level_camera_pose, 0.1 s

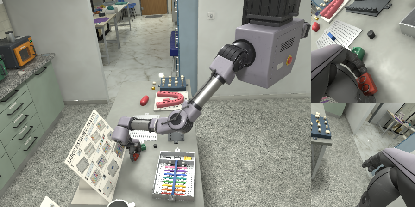R 640 614 1892, 0 100 0, -66 0 75, 96, tips 15 -12 123, 26 105 124, 5 106 125, -16 106 122, -40 102 103. L -186 929 1038, -4 100 -9, -36 -10 -93, 48, tips 15 -15 124, 23 -78 125, 5 -79 125, -11 -40 66, -27 -37 59. Base. Camera 946, -4 50 87, 100 8 0
R660654723500600500434500575096t500500500i500500500m500500500r500500500l500500500 L453732510496600491464490407048t500500500i500500500m500500500r500500500l500500500 B500500500

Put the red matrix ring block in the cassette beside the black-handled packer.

L453732510496600491464490407042t500495500i500505500m500504500
